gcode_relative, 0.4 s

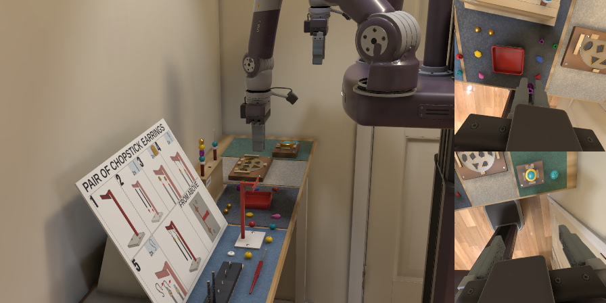R 238 -338 1127, 0 0 -100, 0 -100 0, 94. L 367 3 942, 0 0 -100, -1 -100 0, 11. Base. Camera 117 1372 1389, 23 -92 -31, -97 -23 -2

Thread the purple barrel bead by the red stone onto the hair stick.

T2 G91 G1 X65.4 Y1.4 Z53.4 A0.0 B0.0 C0.0 S0.0
